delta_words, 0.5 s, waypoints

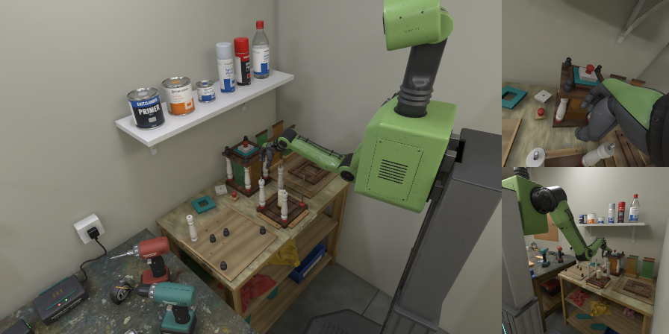R 24 838 1194, -24 97 -3, -35 -6 93, 41, tips 14 19 124, 23 74 125, 7 75 125, -10 40 66. Base. Camera 1067, -3 58 81, 100 5 0

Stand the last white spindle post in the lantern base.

R left 1 near 1t500500500i500500500r500500500 B500500583
